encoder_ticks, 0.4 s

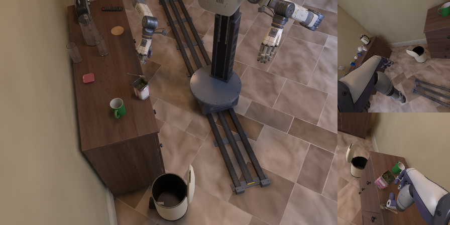R joints 78 46 -81 101 -129 67 -125, 627 -186 1035, 2 0 -100, 100 9 2, 16, tips 17 25 106, 17 68 107, 6 44 74, -10 40 66, -21 39 60. L joints -1 78 36 122 80 -93 25, 422 428 1209, 0 0 -100, -100 0 0, 96, tips 15 12 123, 21 -106 124, 4 -106 125, -13 -107 122, -28 -104 102. Torso joints 774. Base. Camera 1573 664 2323, -44 -35 -83, -53 85 -7
2931,2573,1122,3192,583,2807,622,16,17,25,106,17,68,107,6,44,74,-10,40,66,-21,39,60,2036,2935,2454,3439,2964,995,2330,96,15,12,123,21,-106,124,4,-106,125,-13,-107,122,-28,-104,102,774,0,0,2048

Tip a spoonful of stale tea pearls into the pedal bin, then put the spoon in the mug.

2859,2672,1106,3150,584,2649,520,16,17,25,106,17,68,108,6,44,75,-10,40,67,-21,38,60,2036,2936,2454,3439,2963,996,2330,96,15,12,123,21,-106,124,4,-106,125,-13,-107,122,-28,-104,102,774,0,0,2048
